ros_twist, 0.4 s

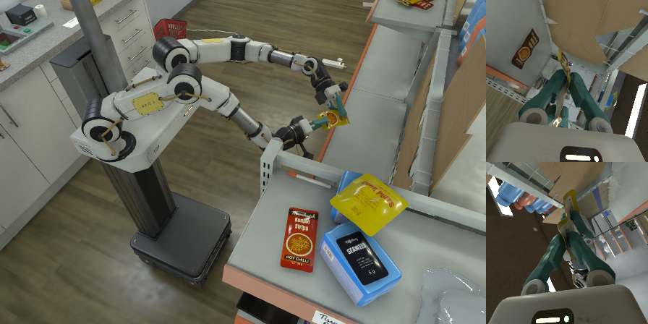R 622 178 209, 62 78 3, -28 25 -93, 1. L 665 241 207, 73 -57 -37, 29 -23 93, 0. Camera 743 -625 961, -30 56 -77, 90 43 -4

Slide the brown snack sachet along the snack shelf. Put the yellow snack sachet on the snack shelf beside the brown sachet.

right_twist: {linear: {x: -0.003, y: 0.001, z: -0.005}, angular: {x: -0.03, y: 0.02, z: 0.02}}
right_gripper: {position: 0.029}
left_twist: {linear: {x: 0.000, y: 0.000, z: 0.000}, angular: {x: 0.00, y: 0.00, z: 0.00}}
left_gripper: {position: 0.000}
